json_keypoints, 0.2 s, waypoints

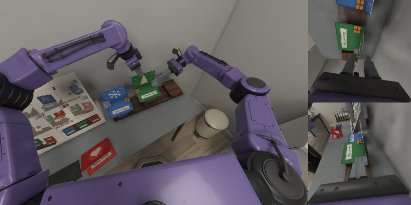R 584 -134 143, -24 85 -46, 95 30 4, 0. L 563 -8 217, 18 -31 -93, 96 27 9, 30. Base. Camera 121 -12 575, 55 -9 -83, -16 -99 0
{"right": {"points": [612.9, -235.9, 198.7, 574.2, -136.5, 142.9, 593.3, -130.6, 143.7]}, "left": {"points": [541.4, 29.7, 329.4, 586.9, -0.6, 219.7, 538.7, -14.4, 215.0]}, "base": [0.0, 0.0, 0.000]}

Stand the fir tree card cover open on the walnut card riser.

{"right": {"points": [571.4, -217.8, 210.6, 531.5, -122.7, 148.3, 550.4, -116.3, 149.3]}, "left": {"points": [542.2, 25.5, 316.7, 588.4, -4.9, 207.2, 540.2, -18.7, 202.3]}}
